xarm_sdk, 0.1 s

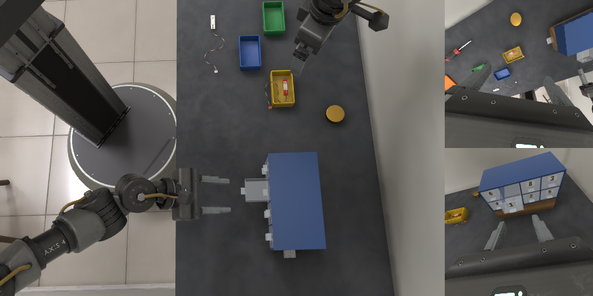R 570 -38 120, 69 52 -50, 60 -80 1, 55. L 564 288 308, 0 0 -100, 0 -100 0, 110. Camera 644 -117 961, -16 20 -97, 82 57 -2
right.set_servo_cartesian([570.0, -37.6, 119.5, 179.4, -59.8, 37.3])
right.set_gripper_position(424)
left.set_servo_cartesian([563.9, 288.3, 308.4, -180.0, 0.0, 0.0])
left.set_gripper_position(850)

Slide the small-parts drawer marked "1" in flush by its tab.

right.set_servo_cartesian([576.1, -28.6, 116.4, 180.4, -59.8, 35.9])
right.set_gripper_position(254)
left.set_servo_cartesian([563.7, 288.2, 308.6, -180.0, 0.0, 0.0])
